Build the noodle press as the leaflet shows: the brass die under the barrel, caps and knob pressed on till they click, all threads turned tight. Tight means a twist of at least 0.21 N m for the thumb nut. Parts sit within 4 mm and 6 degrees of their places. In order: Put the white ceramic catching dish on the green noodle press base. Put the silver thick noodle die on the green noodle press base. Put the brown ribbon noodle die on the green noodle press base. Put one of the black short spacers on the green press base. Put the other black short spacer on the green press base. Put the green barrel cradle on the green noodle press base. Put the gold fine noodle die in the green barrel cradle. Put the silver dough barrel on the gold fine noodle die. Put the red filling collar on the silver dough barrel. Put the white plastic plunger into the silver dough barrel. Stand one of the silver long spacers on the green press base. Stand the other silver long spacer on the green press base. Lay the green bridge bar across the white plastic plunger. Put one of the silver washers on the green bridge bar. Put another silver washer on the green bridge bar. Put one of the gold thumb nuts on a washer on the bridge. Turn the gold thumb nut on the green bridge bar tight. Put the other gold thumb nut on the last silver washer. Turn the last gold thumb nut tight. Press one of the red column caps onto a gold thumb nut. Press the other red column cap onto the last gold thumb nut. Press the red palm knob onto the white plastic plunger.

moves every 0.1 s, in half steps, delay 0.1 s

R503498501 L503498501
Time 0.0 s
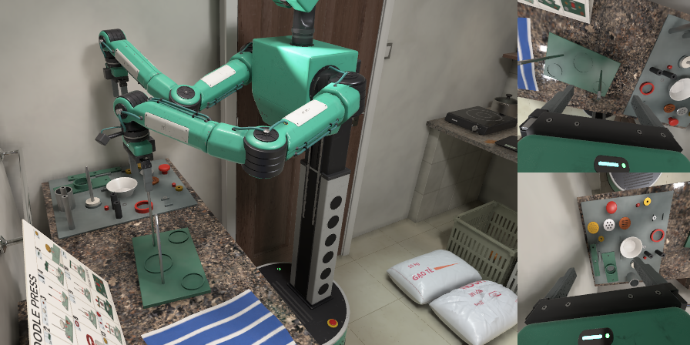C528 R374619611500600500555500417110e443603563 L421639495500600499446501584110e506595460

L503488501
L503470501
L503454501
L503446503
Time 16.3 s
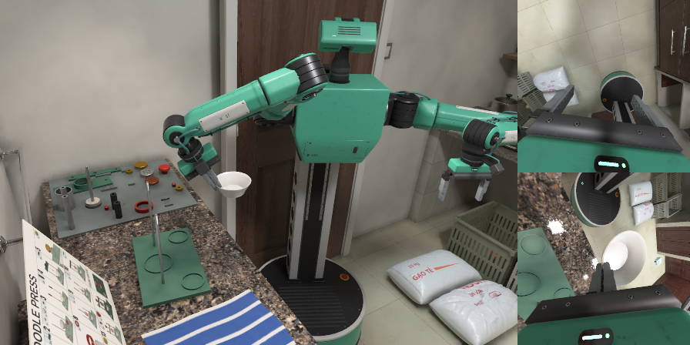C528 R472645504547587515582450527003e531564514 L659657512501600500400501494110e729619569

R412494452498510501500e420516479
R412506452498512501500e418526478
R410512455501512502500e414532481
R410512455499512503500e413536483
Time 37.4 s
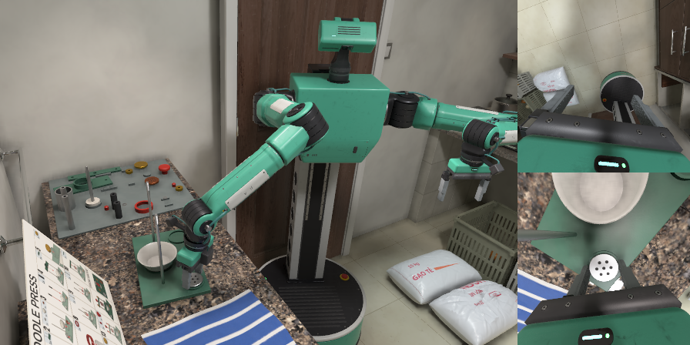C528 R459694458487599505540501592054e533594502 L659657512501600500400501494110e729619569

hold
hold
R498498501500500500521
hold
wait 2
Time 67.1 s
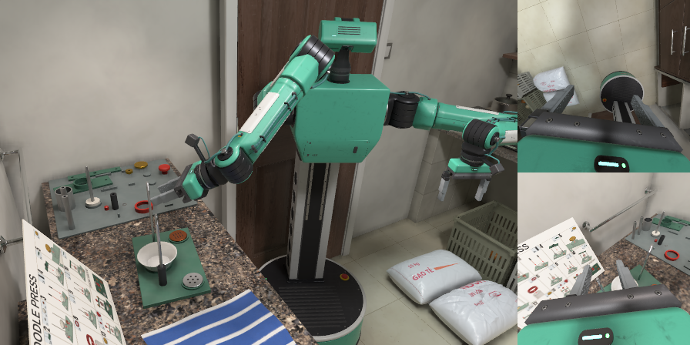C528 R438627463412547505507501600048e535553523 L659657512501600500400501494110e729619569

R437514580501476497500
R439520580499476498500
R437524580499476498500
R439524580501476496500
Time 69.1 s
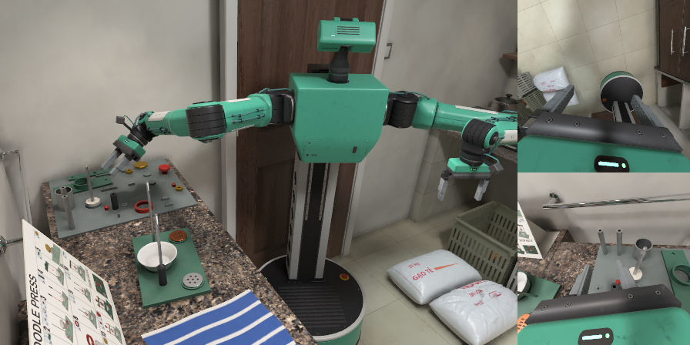C528 R376660544442556440428500569048e463598511 L659656512501600500400501494110e729619569

R499554509e481528506
R501538504e490518503
R501520504e496510501
Re500502500
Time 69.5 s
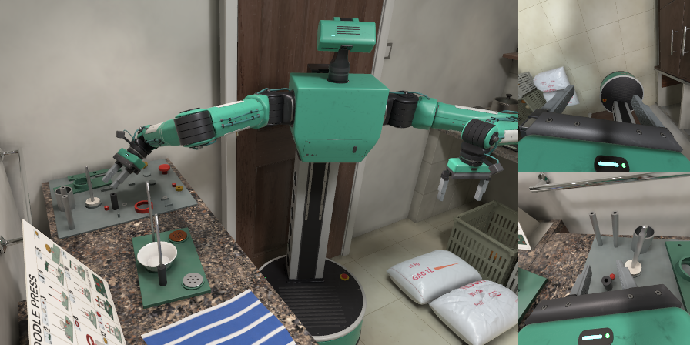C528 R375674546444556439427500568048e456604514 L659657512501600500400501494110e729619569

hold
hold
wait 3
R503498501
hold
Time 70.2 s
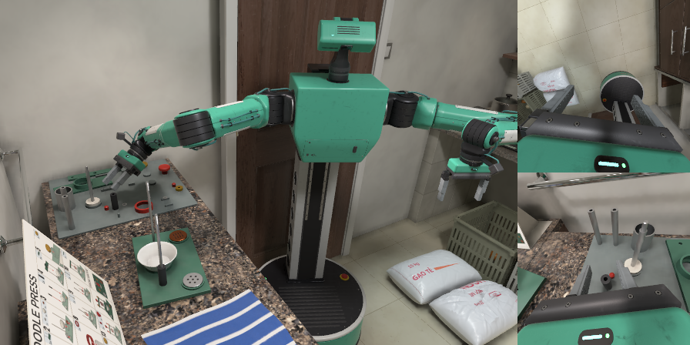C528 R375674546444556439427500568048e456604514 L659656512501600500400501494110e729619569

hold
hold
R503516503
R505536503500498500500
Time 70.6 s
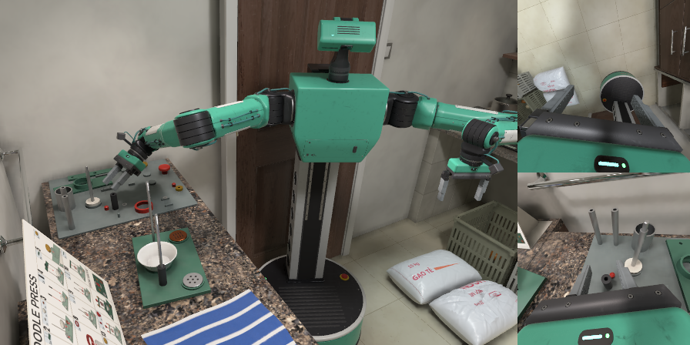C528 R376675546444556439427500568048e456605514 L659656512501600500400501494110e729619569

R505550503
R503554501
R501546502
R501534504
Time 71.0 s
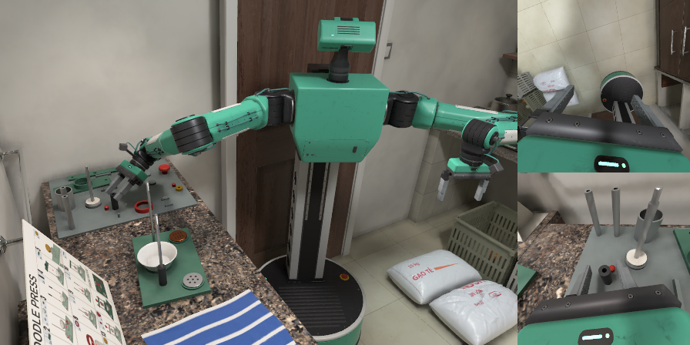C528 R376685546444556439426500567048e454609514 L659656512501600500400501494110e729619569

R503518503
hold
hold
R501498502500500500460
R501500502500500500460
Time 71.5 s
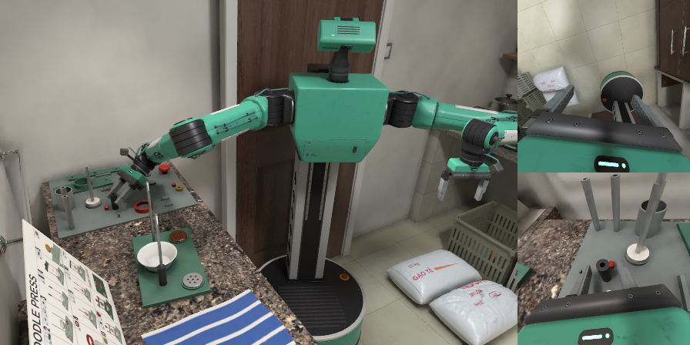C528 R376689546444556439426500567048e453612515 L659656512501600500400501494110e729619569

R501500502500500500460
R501498502500500500478
hold
hold
R501480502e504482499
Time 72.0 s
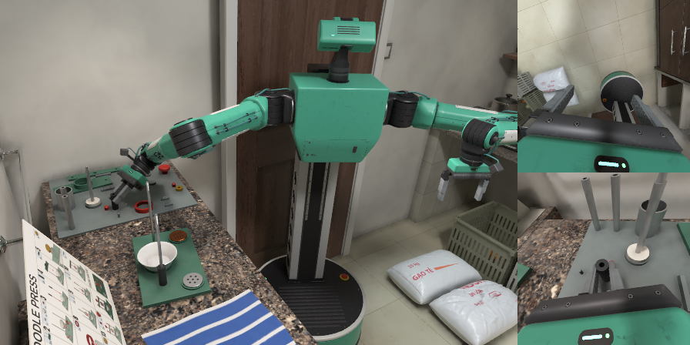C528 R376689546444556439426500567020e453612515 L659656512501600500400501494110e729619569

R501458502
R504438499
R515426493500498500500
R542430481500492500500
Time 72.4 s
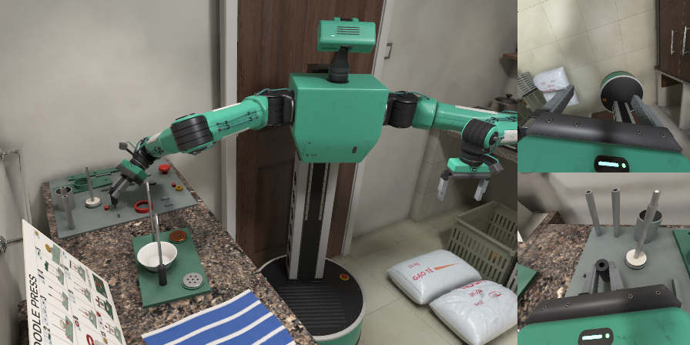C528 R376681546444556439426500567020e455607514 L659656512501600500400501494110e729619569

R571442465500486500500
R585448457498484501500e571464467
R587450456498484501500e576462470
R584450455499482498500e580464473
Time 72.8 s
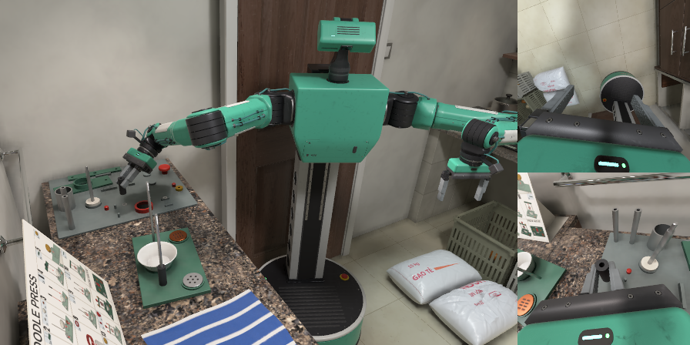C528 R390668539449556435421500561020e468600508 L659656512501600500400501494110e729619569

R579448450499480498500e581464479
R574444443500480500500
R569444439500480500500
R563440434497478499500
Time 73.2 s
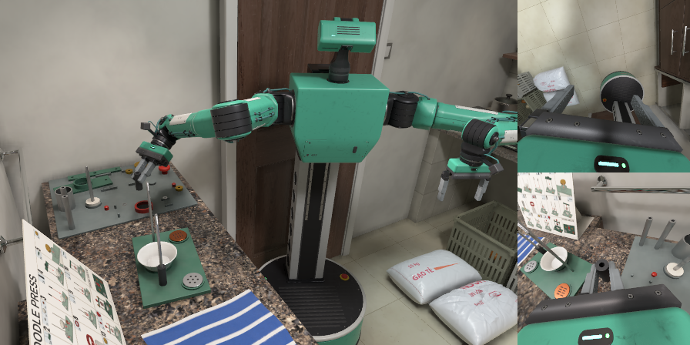C528 R409655526460556428413500548020e491590502 L659656512501600500400501494110e729619569

R558440431497478499500
R554440431500478500500e589464504
R553440429500478500500
R553442429499480498500
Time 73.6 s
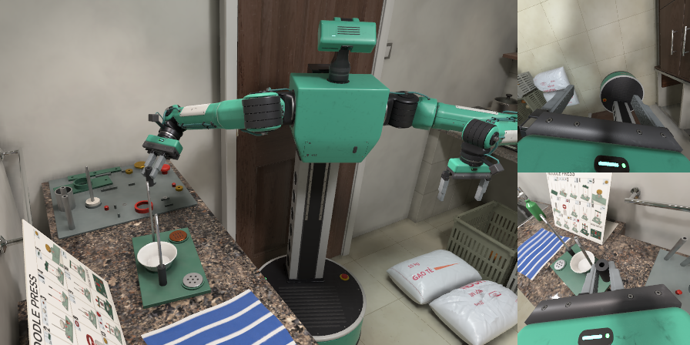C528 R421643513471556423407500536020e506585502 L659657512501600500400501494110e729619569

R550444432499480498500
R544450440497482499500
R538456448498484501500e555480514
R528468462500488500500
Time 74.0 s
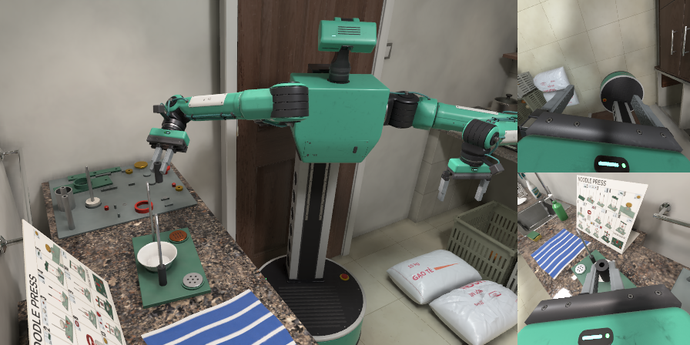C528 R432631498483556419402501521020e522579504 L659657512501600500400501494110e729619569

R519476473500492500500
R508488487
hold
hold
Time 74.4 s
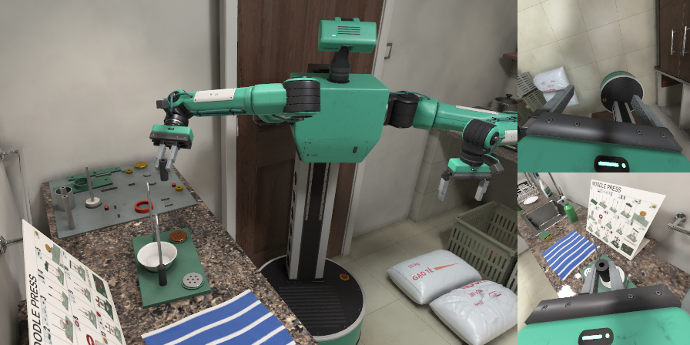C528 R437626491488556418401501515020e529577506 L659657512501600500400501494110e729619569

hold
hold
R497500503
R495500504
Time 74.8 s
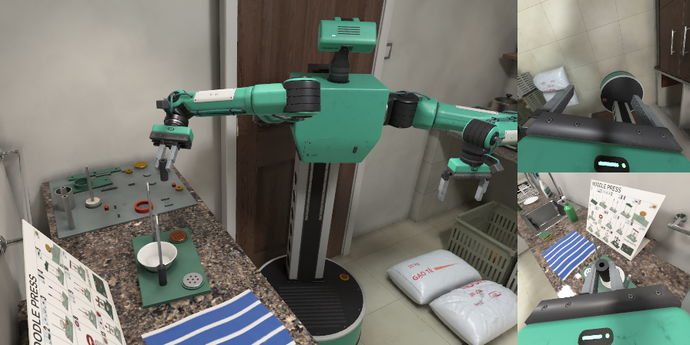C528 R437626491488556418401501515020e529577506 L659657512501600500400501494110e729619569

R495500504
hold
hold
hold
R499500503
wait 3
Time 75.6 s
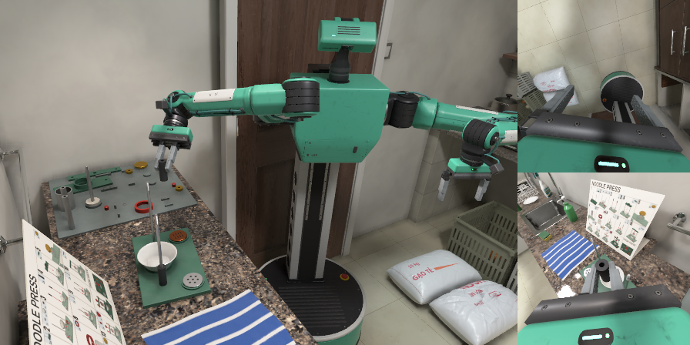C528 R437626492488556418401501515020e528577506 L659657512501600500400501494110e729619569

R483500505
R469500508
R456502507
R450502509
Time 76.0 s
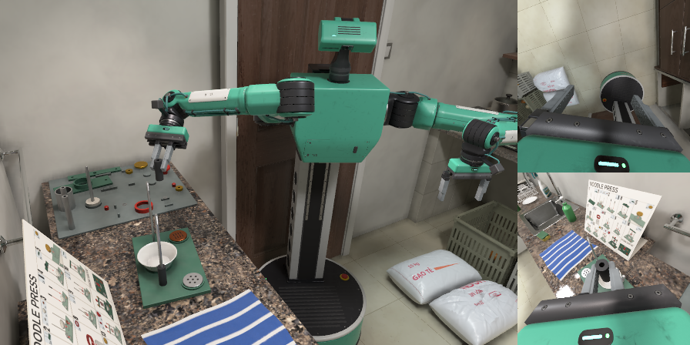C528 R432627492488556418401501515020e524577506 L659657512501600500400501494110e729619569

R457500509
R469500508
R483500505
hold
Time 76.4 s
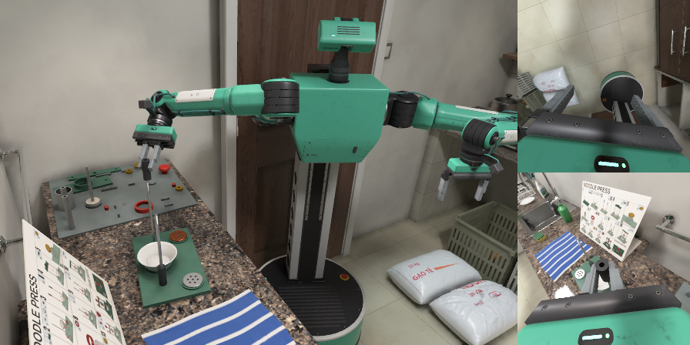C528 R424627493488556418401501515020e515577504 L659656512501600500400501494110e729619569

hold
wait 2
R499498503
R501496502
hold
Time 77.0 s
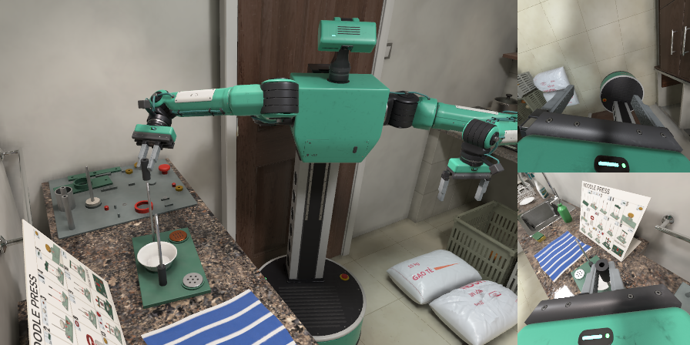C528 R424627493488556418401501515020e514578504 L659657512501600500400501494110e729619569

hold
R499500503
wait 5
R499500503
R499504503
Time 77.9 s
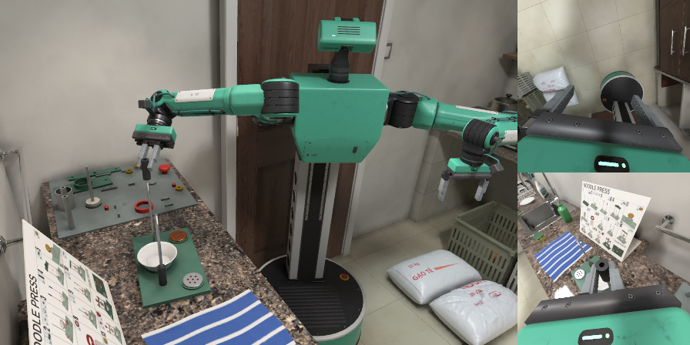C528 R424627493488556418401501515020e514578504 L659657512501600500400501494110e729619569

R499508503e498500501
R499510503
R499508503
R499508503
